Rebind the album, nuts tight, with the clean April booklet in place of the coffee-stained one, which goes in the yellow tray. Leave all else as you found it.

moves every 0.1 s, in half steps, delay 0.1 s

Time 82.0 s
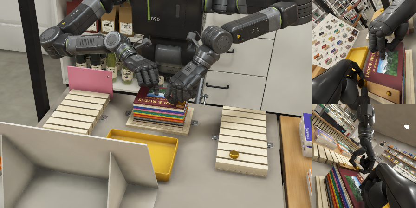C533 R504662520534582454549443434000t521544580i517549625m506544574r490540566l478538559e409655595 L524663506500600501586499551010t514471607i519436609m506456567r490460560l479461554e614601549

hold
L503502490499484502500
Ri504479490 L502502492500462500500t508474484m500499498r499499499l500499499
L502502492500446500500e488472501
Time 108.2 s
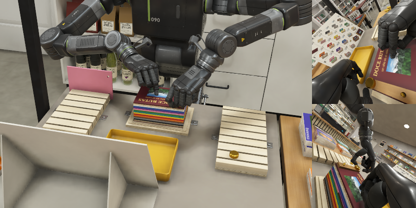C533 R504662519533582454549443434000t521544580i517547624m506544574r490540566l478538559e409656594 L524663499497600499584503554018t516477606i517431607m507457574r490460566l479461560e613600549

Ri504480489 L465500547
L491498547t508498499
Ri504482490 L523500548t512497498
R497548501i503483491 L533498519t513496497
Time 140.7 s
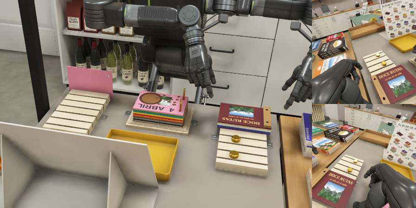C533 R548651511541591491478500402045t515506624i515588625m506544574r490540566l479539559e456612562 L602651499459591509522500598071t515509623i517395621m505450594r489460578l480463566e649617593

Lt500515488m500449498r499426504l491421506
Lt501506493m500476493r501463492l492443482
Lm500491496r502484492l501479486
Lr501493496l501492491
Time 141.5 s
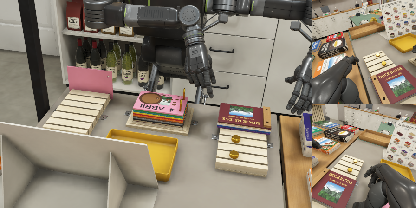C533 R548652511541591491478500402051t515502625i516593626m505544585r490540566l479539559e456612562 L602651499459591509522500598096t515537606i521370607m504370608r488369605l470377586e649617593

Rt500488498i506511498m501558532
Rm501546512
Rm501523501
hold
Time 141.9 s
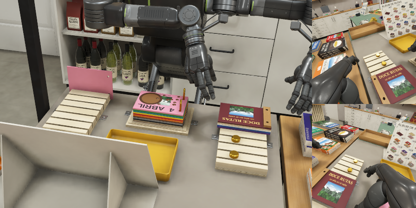C533 R548651511541591491478500402096t515488623i523606624m506602625r490540566l479539559e456612562 L602651499459591509522500598096t515537606i521370607m504370608r488369605l470377586e649617593

R498496504
R490494506
R479492510
R457488518
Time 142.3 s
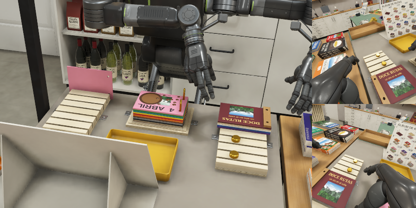C533 R547651512541591491478500402096t515488623i523606624m506606625r490540566l479539559e456612562 L602651499459591509522500598096t515537606i521370607m504370608r488369605l470377586e649617593

R433484526
R411478533 L489494503
R400476536 L477494506t500499501i501501501m500501501r500501501l500499498
R397476539 L454490510t500498502i500502501
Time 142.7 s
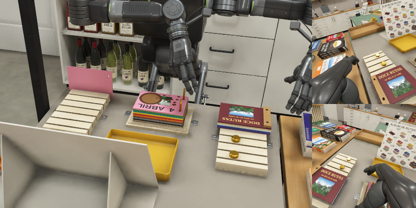C533 R535649516541591490478500403096t515488623i523606624m506606625r490540566l479539559e443611565 L601651499459591509522500598096t515537606i521370607m504370608r488369605l470377586e649617593

R396476541 L430488514t500500501i500501501l500500499
R397474539 L410484517t500499501i500501501r500502502
R397476539t500501501i500499501m500499500 L398484519t500493505i500504503m500502501r500504503l500499500
R396478541500500496500t500504501i500498501m500498500 L392484521t500497503i500503503m500503503
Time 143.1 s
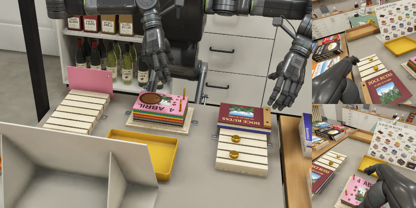C533 R512644524541591490478499403096t515488623i523606624m506606625r490540566l479539559e424609572 L586649502459591509522500598096t515535608i521372609m504371609r488371607l471379589e648616590

R393480542499500493500t500502501i500497501m500499500 L389482519t500495503i500503502m500502501r500503502l500500501
R393482542499500488500t500505501i500495501m500495500 L389482519t500502498i501500500m500500501r500501501l500499499
R393486542498498483500t500504501i500497501m500499500 L388484521t500499501i500501501m500501500r500503502l501502503
R393490542495498479500t500518503i500492502m500492501r500500498l500500499 L390486522499500497500t500491505i500506503m500503501
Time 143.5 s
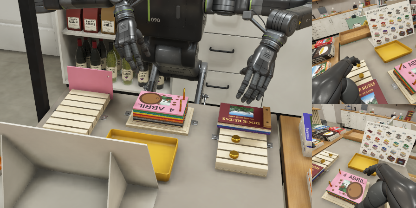C533 R492640532547588489478500403094t515493624i523601626m506603625r490540566l479539559e404611587 L565646505459591509522500598096t515531610i521375611m504373611r488375609l471379588e645613582

R390490543494500477500t500503500i500497500m500497500r499500500l500500501 L389488524498500495500t500500501i500502502m500503503r500503502l501503503
R390492543496500473500t500505499i500493499m500492499r500500501 L389492524495500488500t500499502i500503503m500503504r500502502
R390492543496500473500t500503498i500493498m500490499r500500501l500500501 L387498523494500481500i500502502m500503503r499503503l500502502e425408428
R390494543494500472500t500508499i500491499m500488500 L386504525493500474500t500498502i500504503m500505504r499503503l500502502e401394422
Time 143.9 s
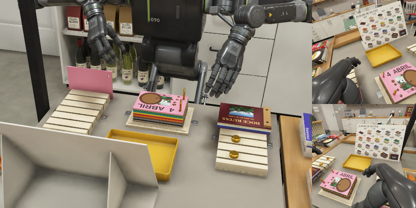C533 R471638540561578486478500402078t515501625i523593626m506595625r490540566l479539560e386617614 L543645510464593508522500598096t515528614i521379614m504377615r488378612l472382591e637607570

R390494543494500472500t500504500i500499500m500497500 L389506524491498469500t500497502i500504503m500505504r500504503l500503503e383404422
R392494544496500473500t501518499i500491500m500491499r500500498l501500498 L387514527492500467500t500496502i500503503m500504503l500503503e365430422
R393494542495500475500t500503500i500496500m500497500r500500499l501500500 L387514527491500466500t500497502i500503502m500503502r500503502e350438429
R404508534494500477500t500505500i500491500m500492500 L409526523491500473500t500497502m500502501l500502501e369460448
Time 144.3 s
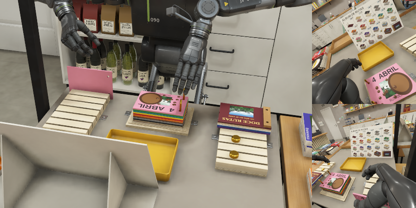C533 R450637549574565484478501402055t516514624i523584625m506585625r490540565l479539559e381619645 L521648514485599503522501598096t515525616i521383618m504382619r488382615l471385595e614588554

R418526523494500481500t499502500i500494500m500490501r500500501 L437542517494500481500t500495502i500505502m500503501e400486462
R445546510t500505500i500489500m500489500 L469548509t500501498i500501500m500501500e440504476
R469556500500498496500t500503500i500495500m500495500 L491540504499500497500t500499500i500499500e472512485
R485552494t500503500i500495500m500496500 L502524501t501501500m500499500l500500501e490510493
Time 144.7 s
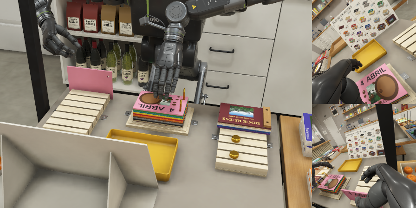C533 R436641553581556481478500403044t515517624i523577625m506575625r490540566l479539560e382617661 L510654517497600499522502598096t515521618i521387619m504385620r487384616l472387595e593583546

R491540495500500500500t500503500 Le497506496
R494522499t500504500
Rt500507499i500496499m500496499r500500499l500500499 Lt499500500
R502500501t501513498i500493499m500493498r500500497l500500497 Lt499500500
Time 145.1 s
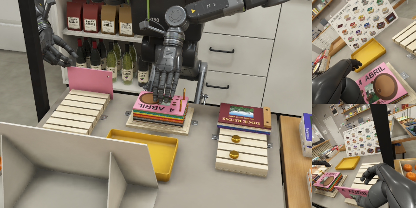C533 R433650552581556482478500402035t515521624i523572625m506571625r490540566l479539560e382618661 L509658517497600499522502598096t516522618i521384619m504384620r487384616l472387596e592585545

Rt500500501i501500500m500501500r500501500l500499500 Ll500499499
Rt500496501r500500501l500500501
Ri500504501
Rt500498500 Ll500499499
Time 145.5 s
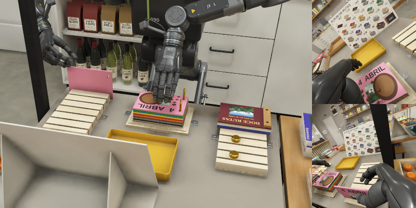C533 R433650551581556482478500402032t515524625i524570625m506570625r490540566l479539559e382618660 L509658517497600499522502598096t515522618i521384619m504384620r487384616l472388597e592585545

R504496502 L504498502
L504498500
R504496500
hold
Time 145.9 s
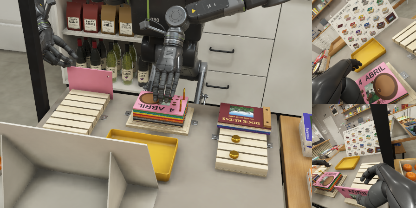C533 R433650552581556482478500402033t515523625i524571626m506571625r490540566l479539560e382618660 L510658517497600499522502598096t515522618i521384619m504384620r487384616l472389597e593585545

hold
hold
L502506501
L502516501
L502530501
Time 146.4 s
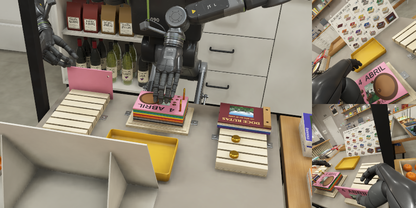C533 R433650551581556482478500402033t515523625i523571626m506571625r490540566l479539560e382618660 L510658517497600499522502598096t515522618i521384619m504384620r487384616l472389597e593585545

L500542500
L499546502
L499540502
L502528501
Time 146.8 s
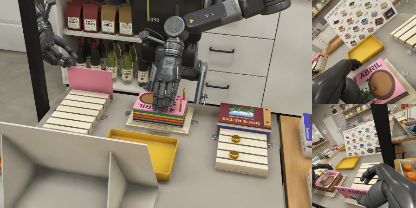C533 R433650551581556482478500402033t515523625i523571626m506571625r490540566l479539560e382618660 L509667517497600499522502598096t515522618i521384619m504384620r487384616l472389597e591590543

L504520502
hold
hold
L502498501
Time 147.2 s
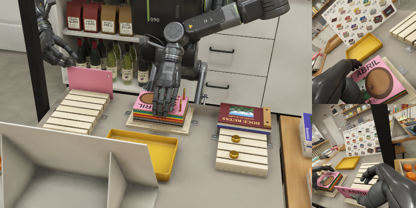C533 R433650551581556482478500402033t515523625i523571626m506571625r490540566l479539560e382618660 L509671517497600499522502598096t515522618i521384619m504384620r487384616l472389597e590593541

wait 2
L502500501500498500500
Lt500497502i500504503m500503502r500503502l500508506
Lt500492505i500510506m500509505r500509505l500509506
L504498500t500489505i500508504m500512505r500512505
Lt500493503i500508504m500505503r500506503e496492503
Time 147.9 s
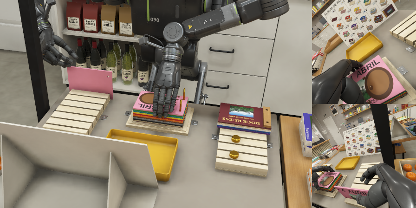C533 R433650551581556482478500402033t515523625i523571626m506571625r490540566l479539560e382618660 L509671517497600499521502598096t515519620i521388622m504387622r487387618l473396603e590593541

Lt500497501i500502501r500499500
Lt500492503i500505502m500499500r500502501
Lt500486504i500508503m500502500r500501500
Lt500481505i499510503m500503500r500502501
hold
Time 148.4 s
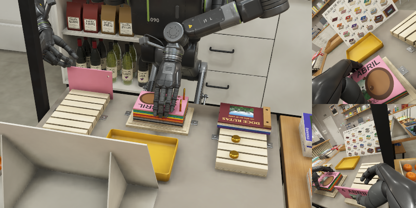C533 R433650551581556482478500402033t515523625i523571626m506571625r490540566l479539560e382618660 L509671517497600499521502598096t515516622i521390623m504392625r487392621l473399604e590592542

Lt500484504i499511503m500503500r500503501
Lr500504501
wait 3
L502494501
L502488501
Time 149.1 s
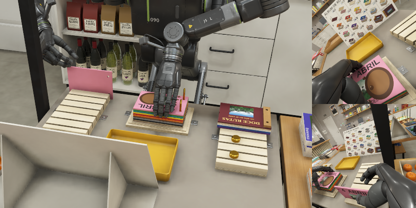C533 R433650551581556482478500402033t515523625i523571626m506571625r490540566l479539560e382618660 L510671517497600499521501598096t515515622i521391623m504393624r487392621l473399604e590592542

L502478501
L502468501
L501466503
L502472501
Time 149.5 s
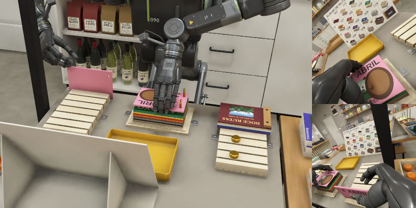C533 R433650551581556482478500402033t515523625i523571626m506571625r490540566l479539560e382618660 L509666517497600499521502598096t515515622i521391623m504393624r487392621l473399604e591590542

L502482501
hold
Lt498485504i500510504m500503501r501503501
hold
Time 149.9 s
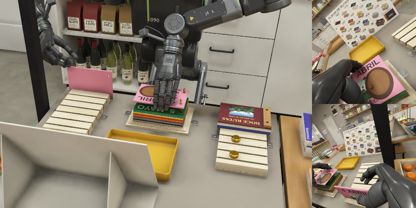C533 R433650551581556482478500402033t515523625i523571626m506571625r490540566l479539560e382618660 L509664517497600499521502598096t515515622i521391623m504393624r487392621l473399604e591588543

hold
L502484501
L502470501
L501454498t501483504i500509503
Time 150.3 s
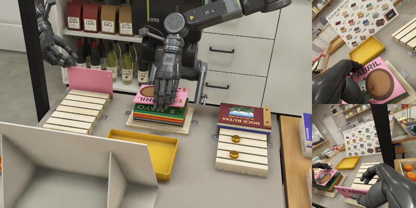C533 R433650551581556482478500402033t515523625i523571626m506571625r490540566l479539560e382618660 L509662516497600499521502598096t514516622i521392623m504394625r488393621l473399604e591588543

L497448489e498472513
L483456460
L467474424
R502498501 L458490402
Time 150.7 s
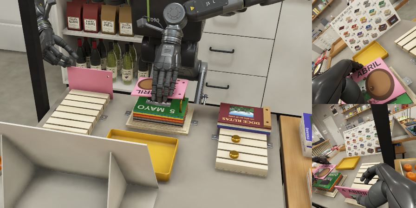C533 R433650552581556482478500402033t515523625i523571626m506571625r490540566l479539560e382618660 L507654511497600499521502598096t514516622i522392623m504394625r488393621l473399604e591584545

L458496393t501486504i499508502m500501500r500502501e443520480
L463498389t501488503i499507502e437526479
L467502389t501489503i499506502e437532479
L472516393t500487504e438540481
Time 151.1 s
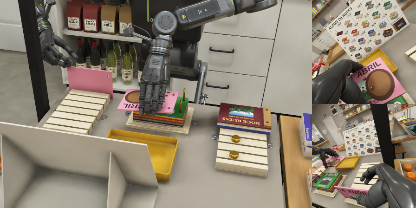C533 R433650551581556482478500402033t515523625i523571626m506571625r490540566l479539560e382618660 L498653490498600500521501598096t515516621i521392623m504393625r488393622l473399604e580588541

L476530402t500484504i500508502m500502500
L482554421
L487572442t500483504
L492580462m500503500
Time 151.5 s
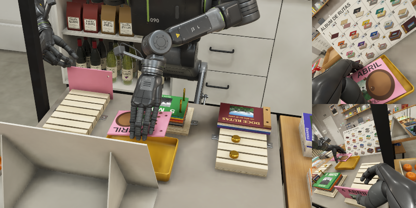C533 R433650551581556482478500402033t515523625i523571626m506571625r490540566l479539560e382618660 L493661472497600500521501598096t515515622i521394624m504393625r488393622l473399604e568598538

L497578476
L499566488t499488504i499503501m501502501r500502500e479538496
L502552496498500499500t499491502i499501500m501502500
L502538501t499492502
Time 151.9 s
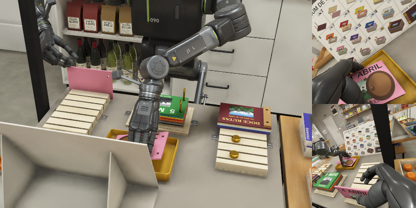C533 R433650551581556482478500402033t515523625i523571626m506571625r490540566l479539560e382618661 L492676467497600499521501598096t515516622i521394624m504393625r487393622l473399604e563608536

L504530502t500492502i500501500m500502500
L502518501t500498501m500501501r500501500l500499500
Lt500501500i501500500m500499500r500499500
Lt500502499i500498499m500498499r500497499
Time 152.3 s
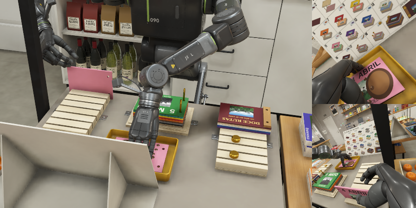C533 R433650552581556482478500402033t515523625i523571626m506571625r490540566l479539560e382618661 L492681467498600499521502598096t515516621i521395624m504393625r487394621l473399604e562611536

L503500504t500502499i500496499m500497499r500496499l500498499
Lt500502498i500495498m500497498r500497498l500498499
Lm500499499
Lt500501499r500499499
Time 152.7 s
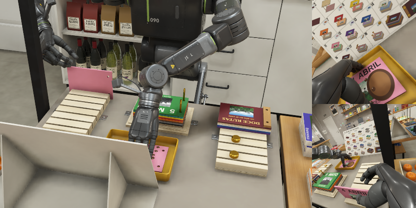C533 R433650551581556482478500402033t515523625i523571626m506571625r490540566l479539560e382618660 L492682467498600499521502598096t515519620i521391623m504390623r487390620l472397603e562612536

Lt500501499
Lt500502498
Lt500500499i500499499l500499499
Lt500499500l500496497
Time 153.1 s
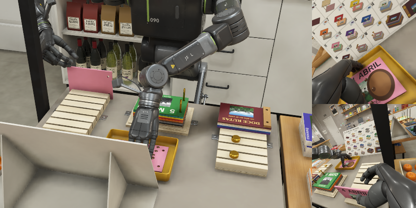C533 R433650552581556482478500402033t515523625i523571626m506571625r490540566l479539560e382618660 L492682467498600499521502598096t515519620i521390622m504390623r487389619l472397603e562612536

Lt500498501l499494496
Lt500498501l499493495
Lt500499501i500501500
hold
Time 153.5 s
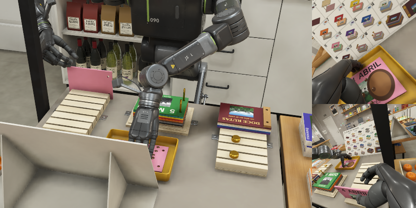C533 R433650551581556482478500402033t515523625i523571626m506571625r490540566l479539560e382618660 L492682467498600499521501598096t515517620i521389621m504390623r487389619l473394601e562612536

hold
R502510501t500501500i500499500m500499500 L502486501
R502522501t500502500i500497500m500498500 L502470501
R503534499t500505499i500497499 L502446501
R503538499t500502500i500498500 L503426504e506460505
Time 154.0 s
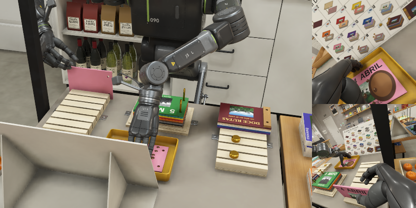C533 R433653551581556482478500402030t515524624i523569626m506570625r490540566l479539560e382618660 L492678467498600499521502598096t515517621i521390622m504390623r487389619l473393601e562610536

R501536498t500504500i500498500m500499500 L504408509e512448508
R500530500t501510498i500495499m500495499r500500498l500500498 L506400519e517440511
R502516501t500503500i500496500m500496500r499500500l501500500 L509400534
R504504502t499503500i500496500m500496500r500500501 L516402548
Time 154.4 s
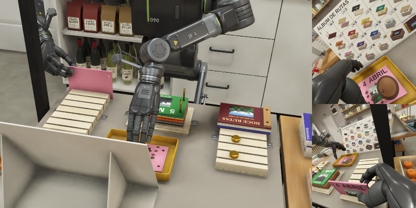C533 R433660551581556482478500402019t516532623i523565625m506566625r490540565l479539559e382619659 L493661469498600499521502598096t515517621i521390622m504390623r487389619l473393601e565601537

Rt499500501i500497501m500496501r500500501l500500501 L522420572
Rt500502500i500496500m500496500 L529442589
Rt500503500i500495500m500495500 L540462597500504500500e570454522
Rt500504500i500494500m500495500 L555476594500508500500e580458528
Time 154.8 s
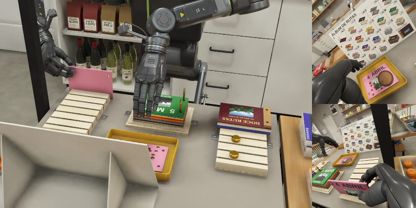C533 R433661551581556482478500402015t515532624i524562626m506562625r490540566l479539560e382620658 L496647481497600498521502598096t515517621i521390622m504390623r487389619l473393601e575589540

Ri500495500m500495500 L578484576503512499500
Rt500503500i500494500m500495500 L596488554503518499500
R503498499t500504500i500494500m500495500 L609492533504522497500
Ri500499500m500499500 L614494523502524496500
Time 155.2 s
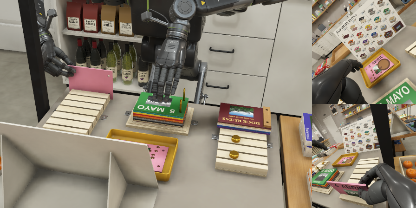C533 R433661551581556482478500402004t515536624i524555626m506556626r490540566l478539560e382620658 L512643497498600498531502595096t515517621i521390622m504390623r487389619l473393601e594584546

Rt500503499i499496499m500498499 L616492519501524498500e613522551
Rt502521491i497488494m499490494r500500498l501500498 L614492518501524498500
Rt505535481i495480490m498482489r500500497 L614492518503524499500
Rt507541474i494476487m498479487r500500497l501500497 L614492518503524499500
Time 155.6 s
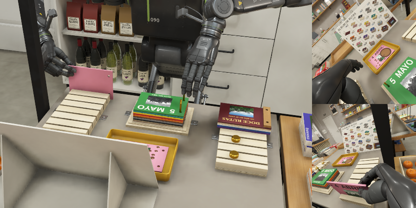C533 R433661551581556482478500402000t515539624i524553626m506554625r490540565l479539559e382620658 L535642501499600499546501589096t515517621i521390622m504390623r487389619l473393601e616589555

Ri494477488r500500497 L606490516501522498500
Rt506540475i494476488r500500497l501500497 L596492515499520497500
Rr500500497 L571494512501516498500
Ri494476487r500500497l500500498 L546496506501510498500
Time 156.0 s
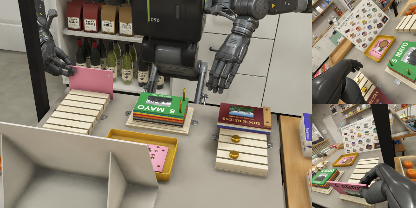C533 R433661551581556482478500402000t515540623i523553626m507554625r490540561l479539555e382620658 L555640504499600499559501581096t515517621i521390622m504390623r487389619l473393601e633598567

R499498502500498500500r500501497l500500498 L521496502
L508498502
Rr500501498l500501498
hold
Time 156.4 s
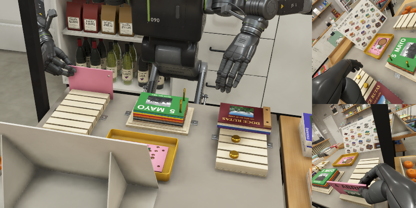C533 R433661551581556482478500402000t515539623i524552626m507553624r490541558l479540553e382620658 L559640504500600500561500579096t515517621i521390622m504390623r487389619l473393601e636600571

hold
Rr499501499l500501499
hold
L499498502e499492502
R499498502t507540475r500502499l500501499
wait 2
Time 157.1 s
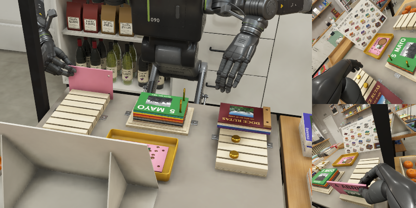C533 R433661551581556482478500402000t515539623i524552626m507553624r490542556l478541551e382620658 L559640504500600500561500579096t515517621i521390622m504390623r487389619l473393601e636599571

hold
R501484503
R502470501
R502450501
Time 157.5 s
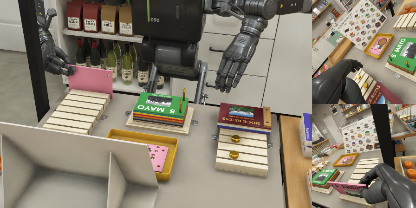C533 R433659551581556482478500402000t515539623i524552626m507553624r490543556l478542550e382620658 L559640504500600500561500579096t515517621i521390622m504390623r487389619l473393601e636599571

R510438498
R536432491505500498500
R562434480513500497500
R570452469522500496500
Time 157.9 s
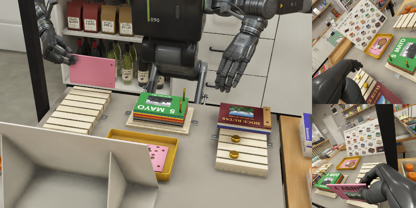C533 R437648550581556483478502402000t515540623i524552626m507553625r490543556l478542550e382619658 L559640504500600500561500579096t515517621i521390622m504390623r487389619l473393601e636599571

R566472464532502494500 L500500500
R556490461539502491500e498502407
R549498462540502491500
R545502465540502491500
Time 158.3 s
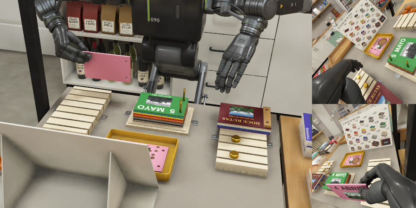C533 R448643544583555493478521405000t515540623i524552626m507553625r490543556l478542550e381621642 L559640504500600500561500579096t515517621i521390622m504390623r487389619l473393601e636599571

R547502466542502492500
R547500466540502491500
R547500466539502493500
R547502466539502493500
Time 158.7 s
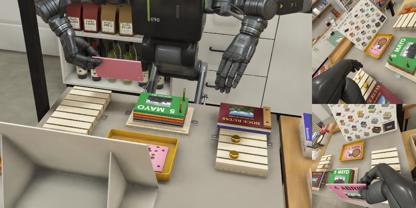C533 R458644536587549509479551417000t515540623i524552626m507553625r490543556l478542550e383620623 L559640504500600500561500579096t515517621i521390622m504390623r487389619l473393601e636599571

R547502466541502494500e533488414
R545502465540502491500e538488416
R545502465540502491500
R544502466539502493500
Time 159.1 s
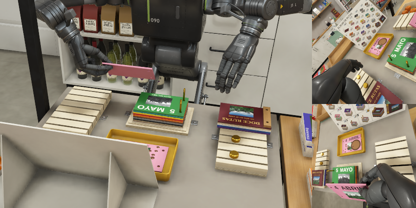C533 R468645529589540521482574435000t515540623i524552626m507553625r490543556l478542550e390618606 L559640504500600500561500579096t515517621i521390622m504390623r487389619l473393601e636600571

R546504467539502493500
R546504467540502491500
R546504467540502491500
R544504466540502491500
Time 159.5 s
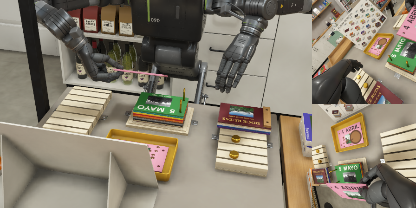C533 R477645522591528529485590458000t515540623i524552626m507553625r490543556l478542550e400618591 L559640504500600500561500579096t515517621i521390622m504390623r487389619l473393601e636599571

R544504466539502493500
R545504469539502493500
R544506471538502492500
R538518474535502493500
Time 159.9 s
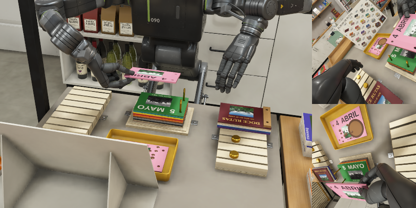C533 R486646515593515534490598485000t515540623i524552626m507553625r490543556l478542550e413619578 L559640504500600500561500579096t515517621i521390622m504390623r487389619l473393601e636599571

R529530479528500494500
R517534489515500497500
R506530496
R498518504
